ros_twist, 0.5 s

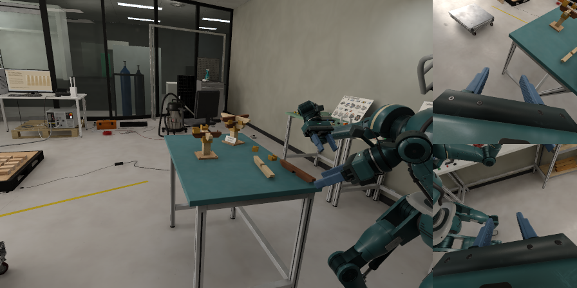R 373 -155 1049, -5 82 -58, 100 6 0, 50. L 569 110 1052, 54 -57 -62, -73 -68 -1, 66. Base. Camera 983 649 1325, -20 -93 -30, -98 20 5

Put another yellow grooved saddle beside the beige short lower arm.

right_twist: {linear: {x: 0.000, y: 0.000, z: 0.000}, angular: {x: 0.00, y: 0.00, z: 0.00}}
right_gripper: {position: 0.050}
left_twist: {linear: {x: 0.000, y: 0.000, z: 0.000}, angular: {x: 0.00, y: 0.00, z: 0.00}}
left_gripper: {position: 0.066}
cmd_vel: {linear: {x: -0.097, y: -0.058}, angular: {z: 0.091}}
